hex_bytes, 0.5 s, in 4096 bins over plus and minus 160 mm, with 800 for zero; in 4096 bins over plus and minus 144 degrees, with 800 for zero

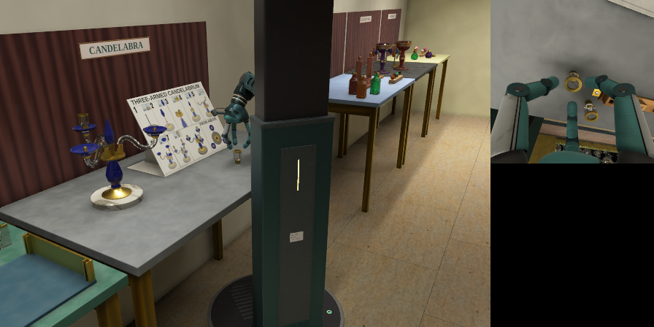R -42 505 1587, -1 100 -1, 73 1 68, 49, tips 0 -33 153, 29 16 153, -28 16 152. Base. Camera 587, -1 35 94, 100 2 0

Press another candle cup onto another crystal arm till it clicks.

7F880D88A800800800B7C80084D7FF7C07DC7FF83D7E380A800800800
